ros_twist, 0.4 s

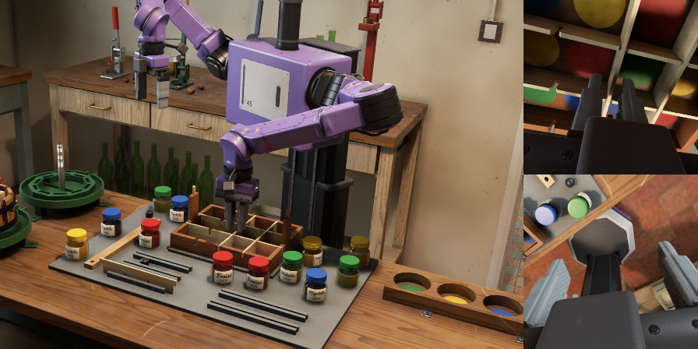R 400 -141 305, 0 0 -100, 0 -100 0, 94. L 387 213 73, 0 0 -100, -45 89 0, 20. Base. Camera 1350 1353 789, -63 -69 -36, -75 66 6

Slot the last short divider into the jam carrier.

right_twist: {linear: {x: 0.000, y: 0.000, z: 0.000}, angular: {x: 0.00, y: 0.00, z: 0.00}}
right_gripper: {position: 0.094}
left_twist: {linear: {x: 0.132, y: 0.004, z: 0.010}, angular: {x: 0.00, y: 0.00, z: 0.71}}
left_gripper: {position: 0.036}
cmd_vel: {linear: {x: 0.000, y: 0.000}, angular: {z: 0.000}}
